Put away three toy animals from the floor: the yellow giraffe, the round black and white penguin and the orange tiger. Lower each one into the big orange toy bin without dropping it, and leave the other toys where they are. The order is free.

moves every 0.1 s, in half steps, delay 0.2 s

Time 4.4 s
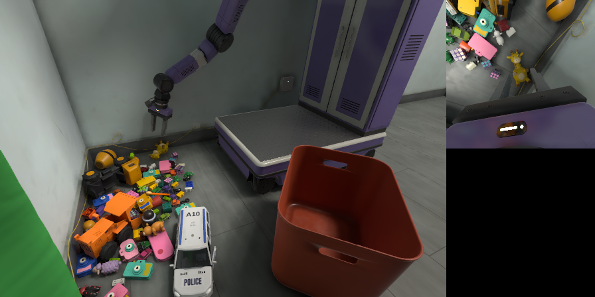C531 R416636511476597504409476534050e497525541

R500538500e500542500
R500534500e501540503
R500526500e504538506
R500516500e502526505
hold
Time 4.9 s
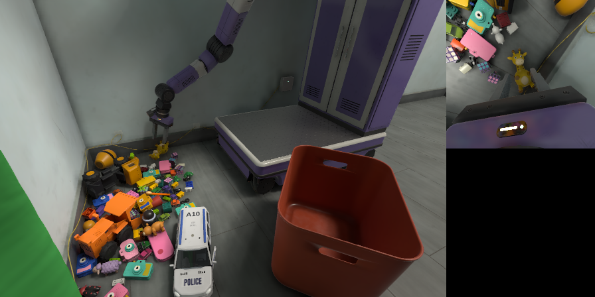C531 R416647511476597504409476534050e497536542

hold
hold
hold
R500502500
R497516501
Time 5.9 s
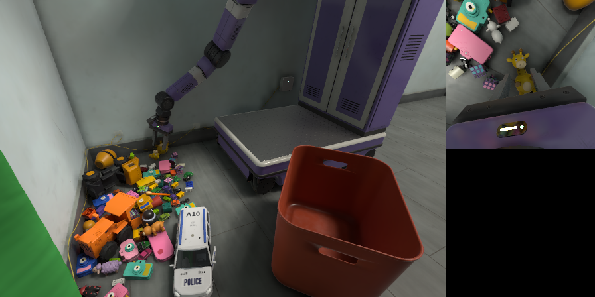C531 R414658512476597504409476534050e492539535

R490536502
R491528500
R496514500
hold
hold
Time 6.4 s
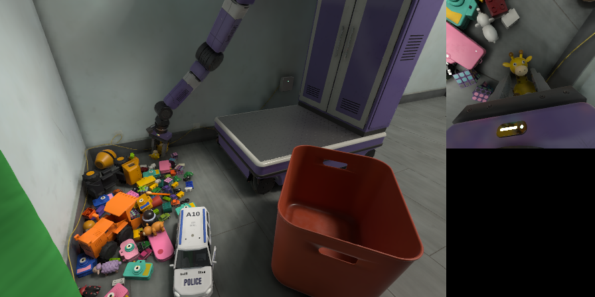C531 R412668512476597504409476533050e485540525

hold
R500498500502500501460
R500498500500500500460
R500498500500500500460
R499498502500500500460
hold
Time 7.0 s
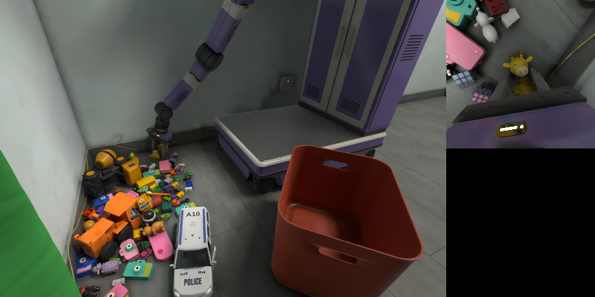C531 R412668512476597504409476534030e485540525

hold
R503492499
R505480498
R507464499
R512450499
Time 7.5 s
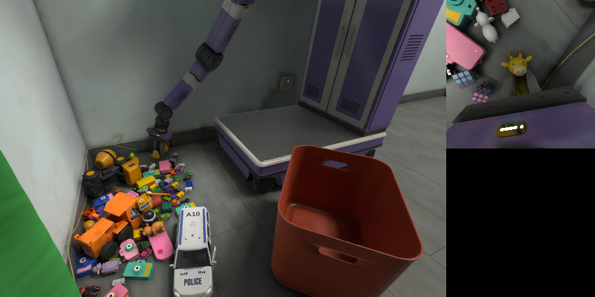C531 R412667512476597504409476534027e487540528

R514440498
R514438498
R512446497
R510460498
R506476501
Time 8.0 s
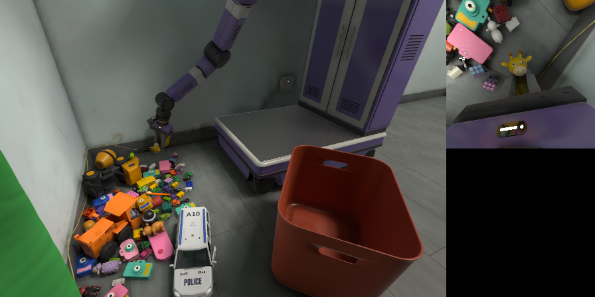C531 R415653511476597504409476534027e496538540

R503490499
R501496498
hold
hold
R506482496500502500500
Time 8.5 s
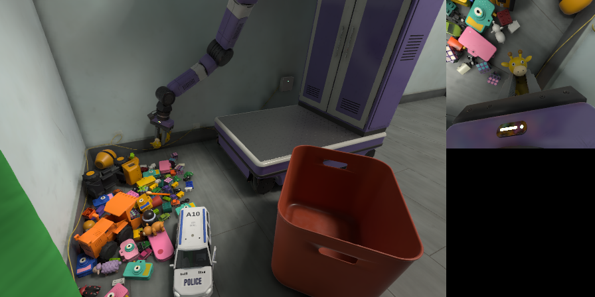C531 R416648511476597504409476534027e497538542

R515460491
R526438481500506500500
R536422470498508499500
R540416457499508497500
R543418445497508497500
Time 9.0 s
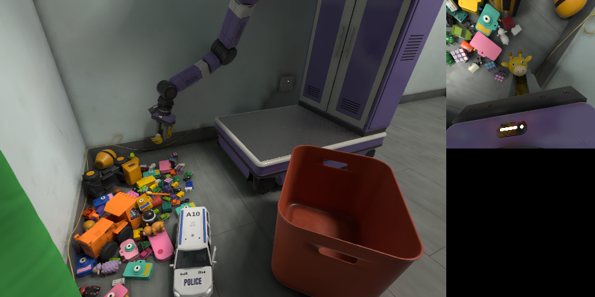C531 R422636507476597504410476537027e504537547

R545428430497510497500
R544440419499510497500
R542454409499510497500
R540466404499510497500e491528452
R538474399499508497500e486530443
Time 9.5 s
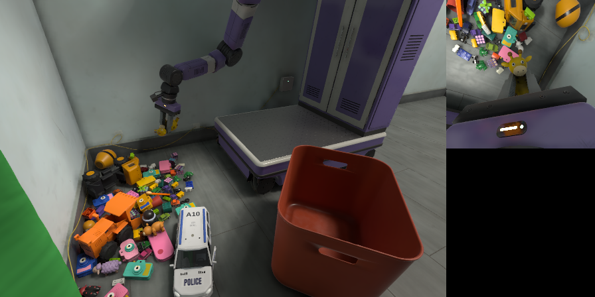C531 R434618488478598505414479546027e509540544

R534480397499508497500e489534433
R534484397499508497500
R534486397499508497500
R534484397498508499500
R538484399498508499500e509526414
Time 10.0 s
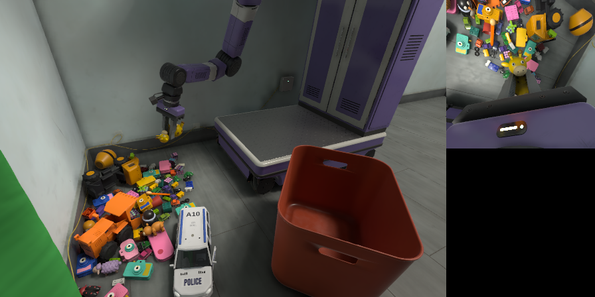C531 R444613459481598505417481553027e507549524

R543484401498508499500e516522413
R547482403498508499500e529522408
R552480407498510499500e539518406
R559478410498510499500e547512407
R565478416498508499500e550506415
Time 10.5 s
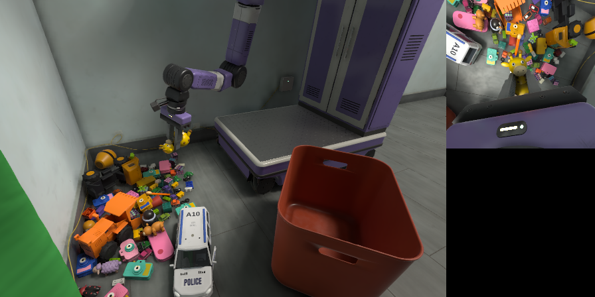C531 R456609432483598505422483560027e514556499

R572476421499510497500
R577474428499510497500
R584474433498510499500
R588474442496510498500
R593474450497510497500e535494472
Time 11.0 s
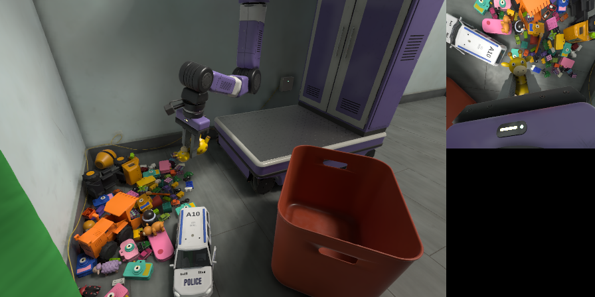C531 R477603411485599505427485567027e527556480

R596472458497510497500
R599472466499508497500
R583476477499506497500e530496487
R568480485499506497500e546494486
R562482489499506497500e562490485
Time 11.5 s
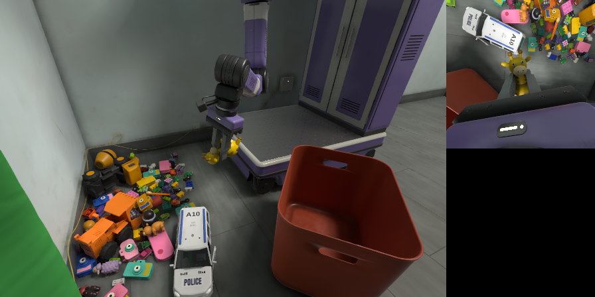C531 R502596401487599504433488573027e535555475

R574480492499506497500e579484486
R593476494499508497500e590480491
R604472499500508500500e591476498
R605472502500508500500e586474504
R607472501499508497500e582470509
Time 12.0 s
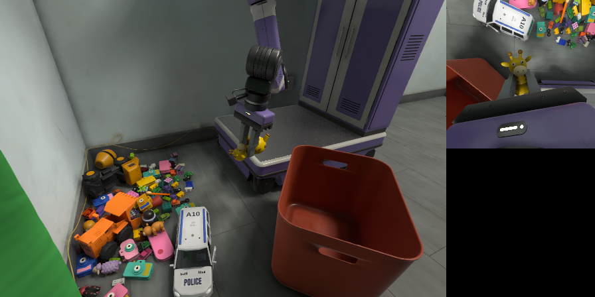C531 R525590399490599504438491578027e557550473

R607474501499508497500e595458508
R607480503499510497500e611442512
R609488502499510497500e616430516
R606504500498510499500e608424519
R602524498498510499500e589428521
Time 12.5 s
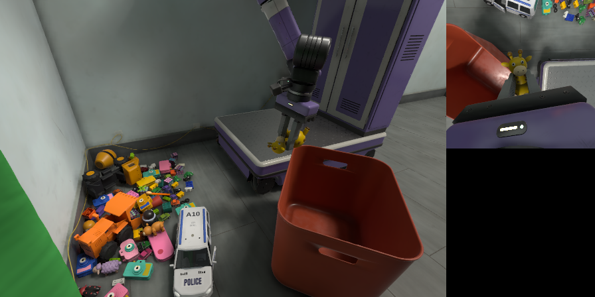C531 R555585399493600504445493583027e584537476

R594548497498512499500e553454520
R579568495497512497500e517484516
R558584494497510497500e496504509
R541596492497510497500e487514500
R526602492497510497500e481520493
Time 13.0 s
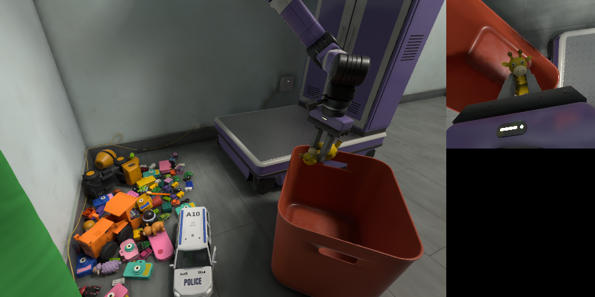C531 R578601398494600503454494588027e596527480

R515604491497510497500
R510604492497508497500
R508606493496508498500
R509606491496508498500
R509606491497508497500
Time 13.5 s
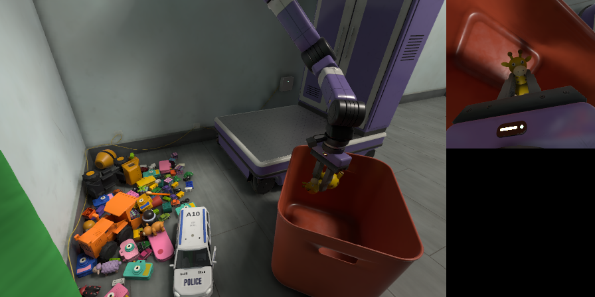C531 R584630396496600502461496592027e589532475

R508602493497508497500
R506596492497508497500
R503580493497506497500
R499560497
R498544499
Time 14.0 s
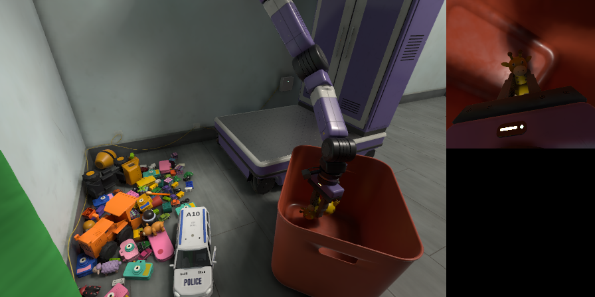C531 R587657394498600501468498595027e577536460

R496536498
R496524498
hold
hold
R499498502500500500529
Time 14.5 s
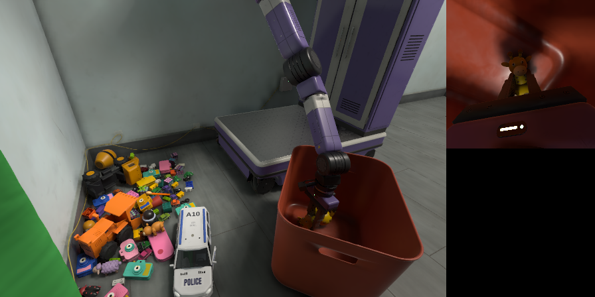C531 R586666394498600501468499595027e569537450

hold
hold
hold
hold
hold
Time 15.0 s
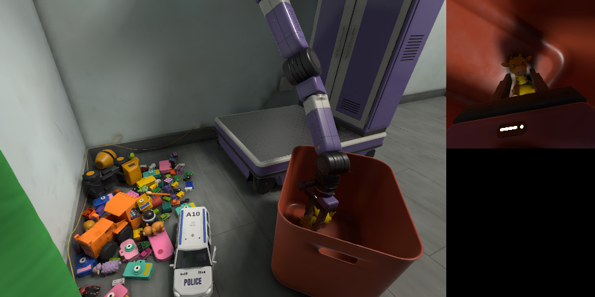C531 R586666394498600501468499595056e569537450

hold
hold
hold
hold
R500494500
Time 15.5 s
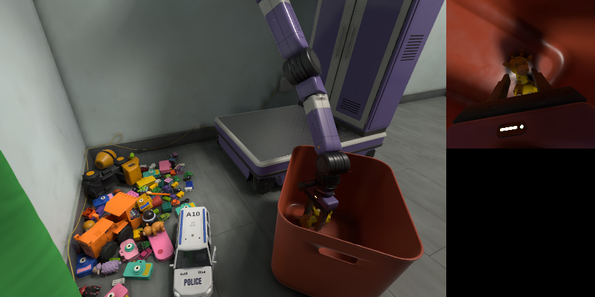C531 R586666394498600501468499595056e569537450

R503478499
R501458498
R498434499497500501500
R493416501497498503500
R489402499496496505500e549492571
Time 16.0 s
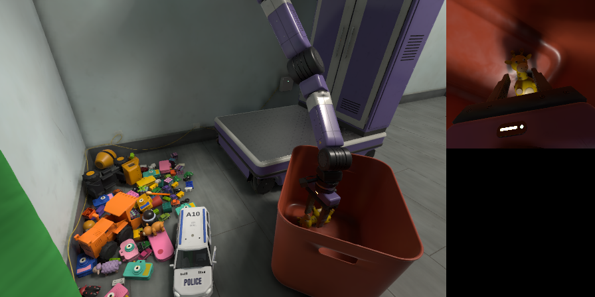C531 R586658394498600500468500595056e577537461

R485394500497496505500
R485390500497496505500
R485390500497496505500
R483390499497496507500
R481390498495496506500
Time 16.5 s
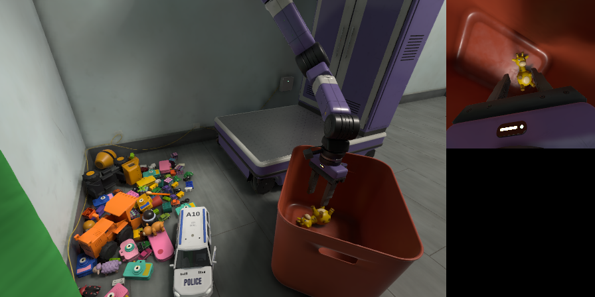C531 R583629394495600496465502594056e587535478

R475390497495496506500
R465394499497496507500
R450404499497494507500e514490508
R430414499495494506500
R412436499494494508500
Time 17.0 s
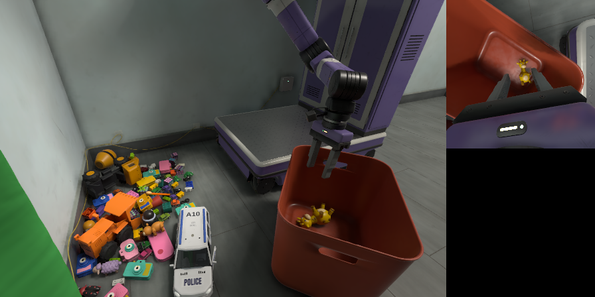C531 R574601394490599490460505592056e592531485

R399460500494494508500
R392484501495494506500
R387504501495496506500
R390518500495496506500
R394526502495496506500
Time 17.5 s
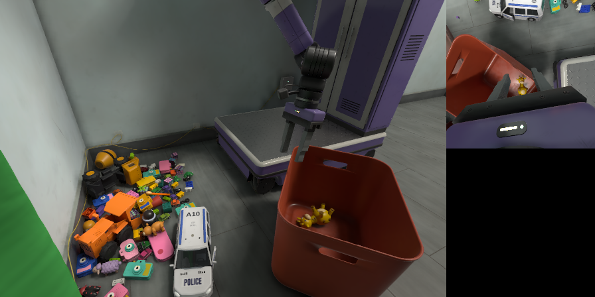C531 R547592393485598484455508589056e585538484

R394530502496496505500
R394532502496496505500
R395532503496496505500e471512482
R395530503496496505500e491500467
R395530503496496505500e478506470
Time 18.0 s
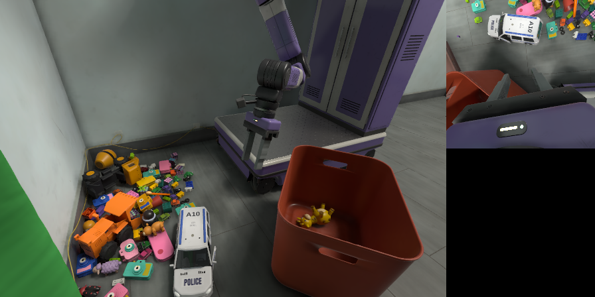C531 R518601394482596479451509586056e573545481

R395532503495496506500e452522485
R395530503495496506500e436528495
R396530501494496504500e428528498
R398534502494496504500e422526502
R399540500495496506500e418524506
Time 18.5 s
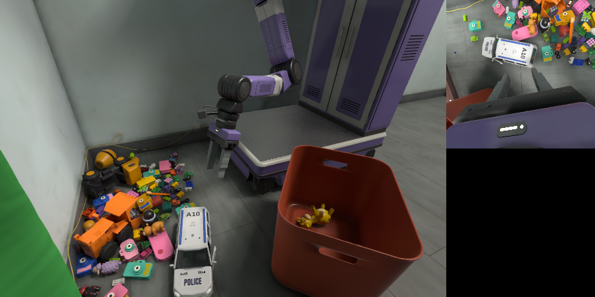C531 R489610394478594475447510584056e559550476

R405546496495494506500e414522511
R411554492494494504500e399520524
R428552493494496504500e399516533
R447544491494498504500
R459542488495496502500
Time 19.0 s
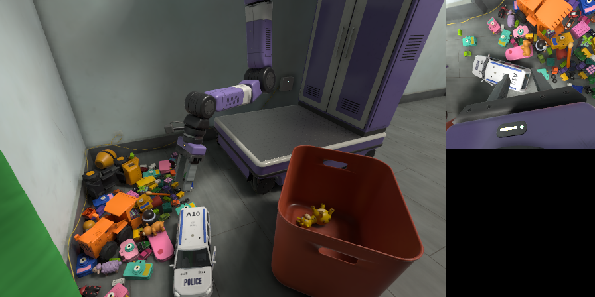C531 R464624393475592470443511581056e533556481

R459550494497496503500
R456564491497496503500
R458570485495496502500
R465556486495498502500
R481536489497498503500
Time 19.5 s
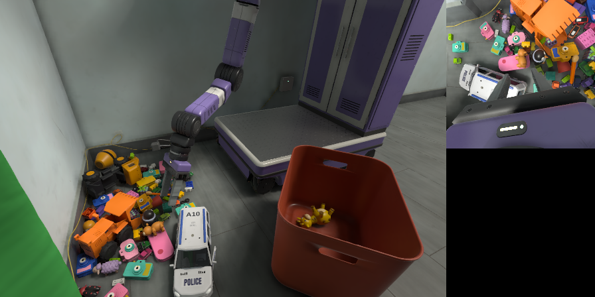C531 R452640390474590466440512579056e502553488

R492516494
hold
hold
hold
R502498501
R501498503
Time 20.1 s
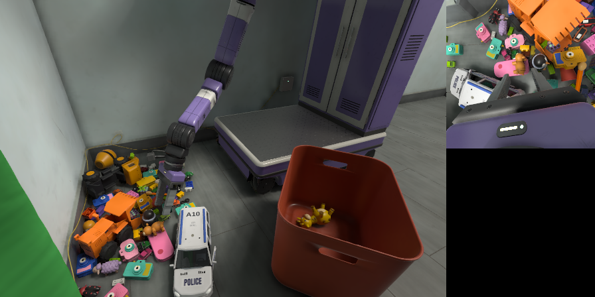C531 R449645389473590465439512579056e498552486

R500498509
R500498513503500499500
R499498517
R497496521e504502515
R497498525503500499500e504502520
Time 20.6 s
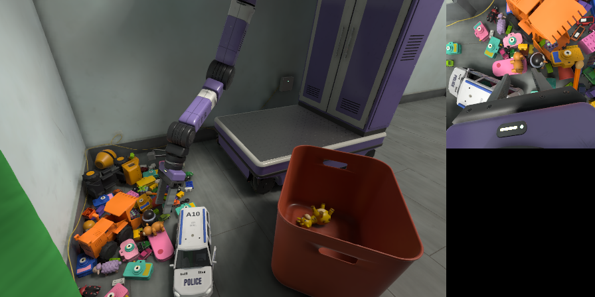C531 R449646392473590466439512579056e499552487

R498498528504500500500e510504518
R502496529e513504519
R504494530503500499500
R505494528503498499500
R504492526503498499500
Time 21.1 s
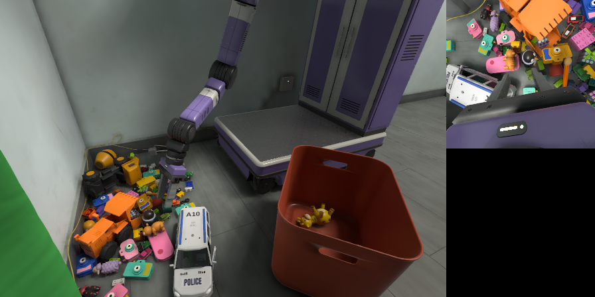C531 R449645399474591468439510579056e502553493

R504490526503500499500
R507488523e522506514
R506484520501500498500e525506512
R503482517e523504508
R503480512e522504506
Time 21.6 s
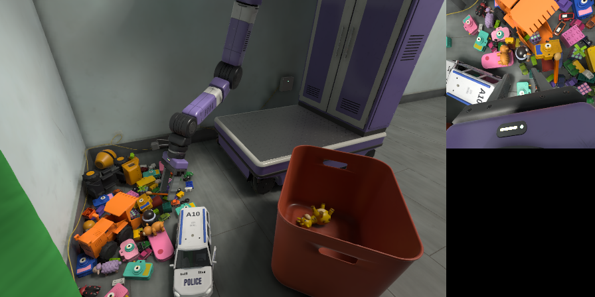C531 R450643406475592469439509579056e508555497

R505480509500498500500e522504504
R501478507e522504501
R498476504498500499500e520504500
R499476502e519504498
R497476501497500501500e517502497
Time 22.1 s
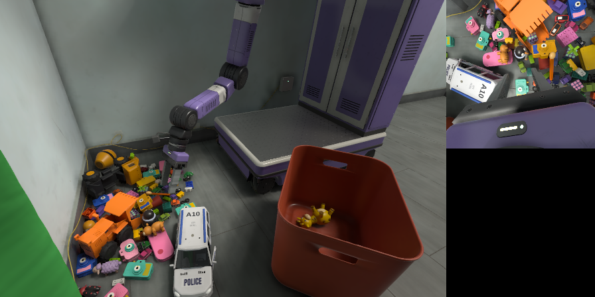C531 R450637408475592468438510578056e514556499

R496476500e514502498
R496478500e512502497
R496480500497500501500e511502496
R496484500
R496488498
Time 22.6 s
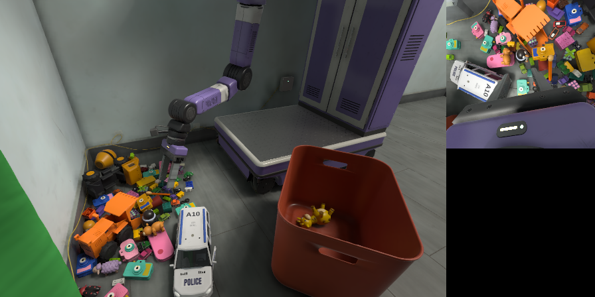C531 R449631409475591467438511578056e518556498

R498490499
R498494499
hold
R500498500
hold
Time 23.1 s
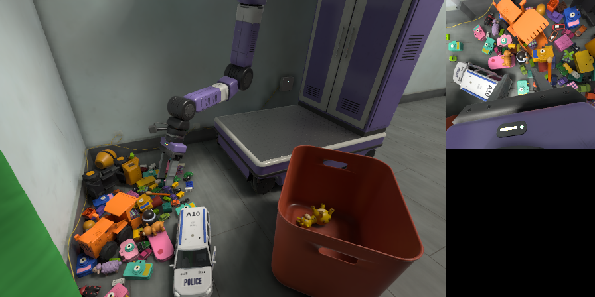C531 R449630408475591466438512578056e518556498

hold
R501506487499500502495
R503514470
R503526451
R502536437
R501546435
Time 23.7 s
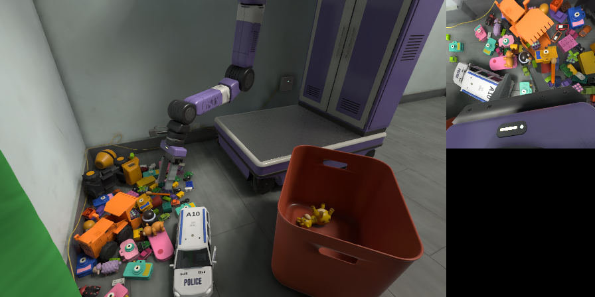C531 R449634402474590466438512578051e521557490

R497552439
R490558449
R485560460
R485558471
R485552480
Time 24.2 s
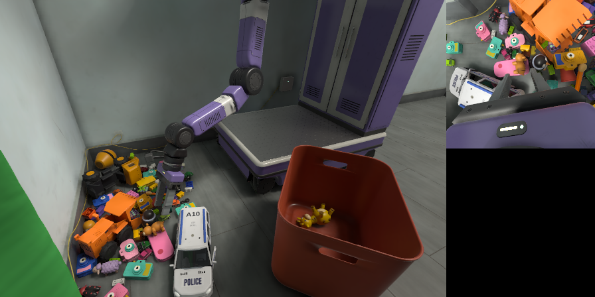C531 R448649387474590466438512578051e522552462

R487542485
R488534488
R490528489
R493522490
R496510494
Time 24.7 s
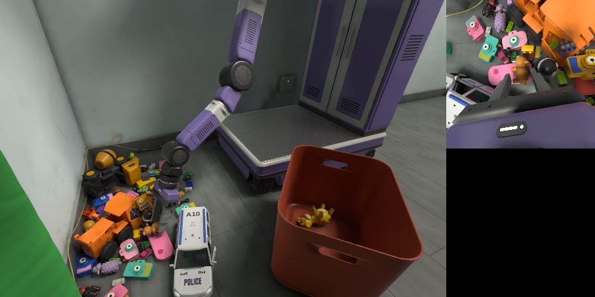C531 R444661382474590466438512578051e510545449

R498502499
hold
hold
R502498501501500498460
R502498501500500500460
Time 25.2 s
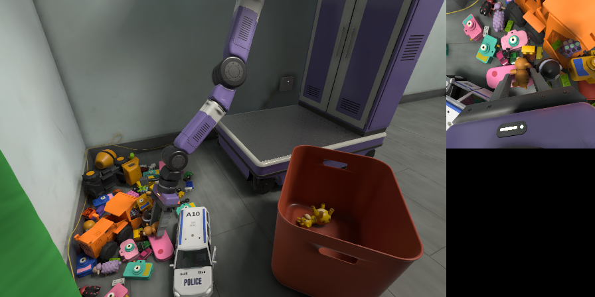C531 R444663381474590466438511578051e506543448

R500496500500500500460
R500498500500500500463
R500496500
R504486506
R507474510
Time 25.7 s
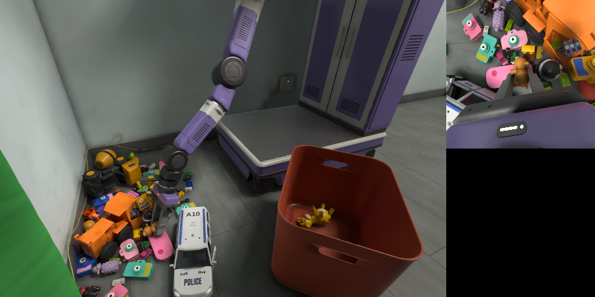C531 R444663381474590466438511578037e506543448

R511460514
R514448517
R515442520
R515442520
R512454517
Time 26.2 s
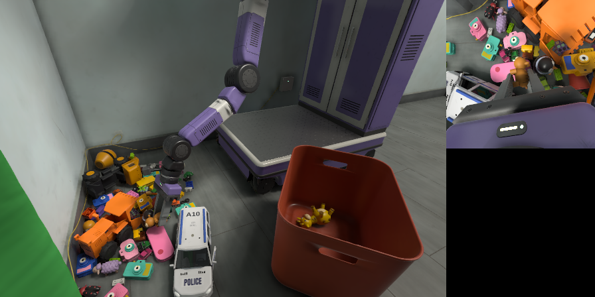C531 R447652386474590466438511578037e521551459

R508468510
R504482506
hold
hold
hold
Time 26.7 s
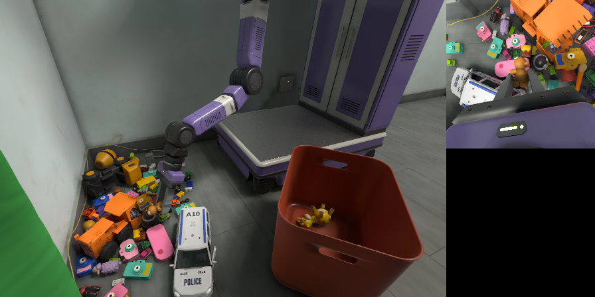C531 R449645388474590466438511578037e524553467

R508482502500496500500
R520460505500492500500
R533438509502490501500
R547420508503486499500
R558412507503482499500
R568412505501482498500
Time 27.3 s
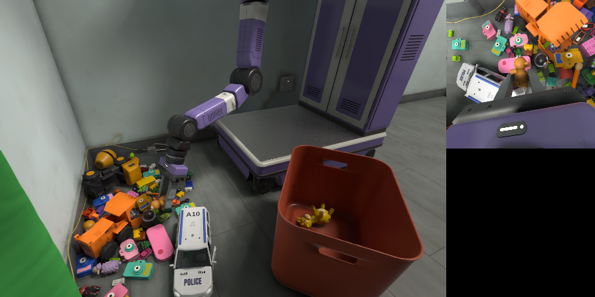C531 R454635390476591466433510574037e524556480

R576418502501482498500
R583426501503482499500e482500544
R592436496503482499500e482498534
R596442493503482499500e488498521
R598448492503482499500
